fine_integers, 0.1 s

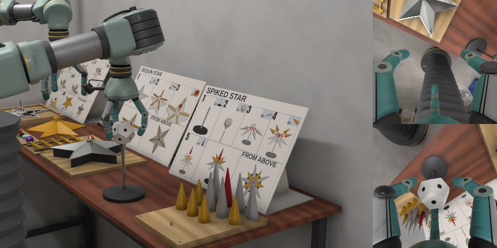R 519 -86 174, 0 0 -100, 99 16 0, 82, tips 0 -49 147, 42 24 147, -42 24 147. L 489 160 252, 0 0 -100, 71 -70 0, 113, tips 0 65 146, 56 -32 147, -56 -32 147. Base. Camera -465 -1342 595, 68 69 -25, 72 -70 0
51883,-8560,17413,20310,23947,18,8194,0,-4948,14706,4245,2423,14652,-4212,2417,14685,48852,15991,25223,-28959,-12169,-64,11318,0,6474,14647,5596,-3214,14692,-5594,-3209,14693,0,0,0

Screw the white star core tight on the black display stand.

51876,-8545,17443,20304,23953,1,7994,0,-4706,14707,4059,2334,14653,-4026,2328,14686,48850,15979,25224,-28954,-12165,-72,11373,0,6495,14678,5636,-3224,14687,-5634,-3219,14687,-17,23,4
